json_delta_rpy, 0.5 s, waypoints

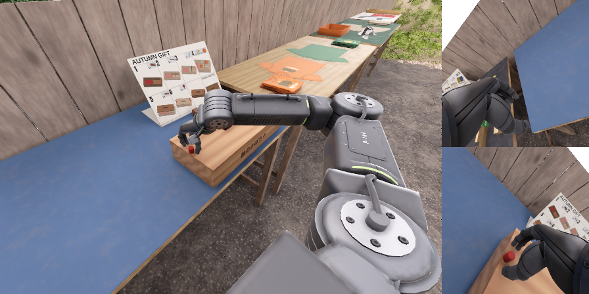R 492 -251 118, 5 1 -100, 99 15 5, 40, tips 13 13 105, 20 66 105, 5 66 105, -9 34 55, -18 33 49. L 282 458 192, 0 0 -100, -92 -40 0, 44, tips 13 -11 105, 17 -67 105, 3 -68 105, -11 -68 102, -24 -70 92. Base. Head -40 43. Camera 115 -53 504, 56 -47 -68, -64 -76 0

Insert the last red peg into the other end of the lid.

{"right": {"position": {"x": -0.7, "y": -9.4, "z": 55.8}, "grip": 0.60, "thumb": {"thumb_x": -0.1, "thumb_y": -4.1, "thumb_z": 0.0}, "index": {"index_x": 0.0, "index_y": 5.1, "index_z": 0.0}, "middle": {"middle_x": 0.0, "middle_y": 5.1, "middle_z": 0.0}, "ring": {"ring_x": 0.0, "ring_y": 0.0, "ring_z": -0.1}, "little": {"little_x": -0.1, "little_y": 0.0, "little_z": 0.8}}, "left": {"rotation": {"roll": 0.0, "pitch": -0.1, "yaw": 0.0}, "thumb": {"thumb_x": 0.1, "thumb_y": 0.2, "thumb_z": 0.0}, "index": {"index_x": 0.0, "index_y": 0.2, "index_z": 0.0}, "middle": {"middle_x": 0.0, "middle_y": 0.3, "middle_z": 0.0}, "ring": {"ring_x": 0.0, "ring_y": -0.2, "ring_z": 0.0}, "little": {"little_x": 0.1, "little_y": 0.0, "little_z": 0.0}}}
